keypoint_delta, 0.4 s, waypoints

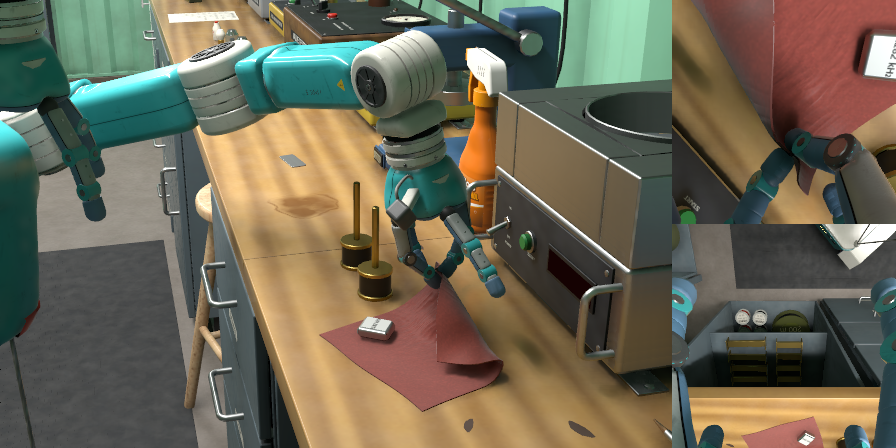R -253 258 697, 0 100 0, 52 0 85, 126, tips 0 -73 123, 72 0 123, 0 72 123, -72 0 123. L 106 408 848, 23 97 0, -87 21 -46, 0, tips 0 10 125, 97 0 107, 0 -1 118, -48 0 123. Camera 1345, 0 38 92, 100 1 0

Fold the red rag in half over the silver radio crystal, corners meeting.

R500500500 L490499489505499510504498511t500494497i501500499m500503499r500500500
